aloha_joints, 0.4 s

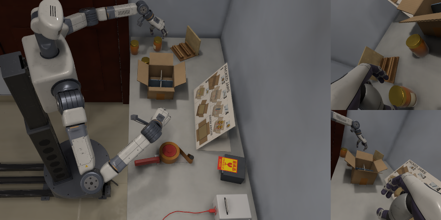R joints -8 54 16 121 91 -61 -16, 448 -284 222, 11 41 -91, 78 53 33, 31, tips 15 24 124, 24 70 126, 6 69 125, -10 41 66, -21 39 59. L joints 61 41 -52 54 78 -56 -43, 724 367 135, 11 13 -98, -76 65 0, 61, tips 15 -8 125, 23 -84 125, 6 -85 125, -10 -40 66, -22 -39 60. Torso joints 748. Base. Camera 53 -1085 1550, 28 51 -81, 92 -39 7
[1.073, 0.709, -0.909, 0.941, 1.359, -0.982, -0.743, 0.64, 0.015, -0.008, 0.125, 0.023, -0.084, 0.125, 0.006, -0.085, 0.125, -0.010, -0.040, 0.066, -0.022, -0.039, 0.060, -0.141, 0.947, 0.271, 2.108, 1.596, -1.069, -0.282, 0.32, 0.015, 0.024, 0.124, 0.024, 0.070, 0.126, 0.006, 0.069, 0.125, -0.010, 0.041, 0.066, -0.021, 0.039, 0.059, 0.748, 0.000, 0.000, 0.000]

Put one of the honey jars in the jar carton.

[1.066, 0.698, -0.907, 0.919, 1.362, -0.970, -0.760, 0.64, 0.014, -0.008, 0.124, 0.023, -0.084, 0.125, 0.006, -0.085, 0.125, -0.010, -0.040, 0.066, -0.022, -0.039, 0.060, -0.139, 0.947, 0.269, 2.107, 1.594, -1.070, -0.281, 0.32, 0.015, 0.024, 0.124, 0.024, 0.070, 0.126, 0.006, 0.069, 0.125, -0.010, 0.041, 0.066, -0.021, 0.039, 0.060, 0.748, 0.000, 0.000, 0.000]
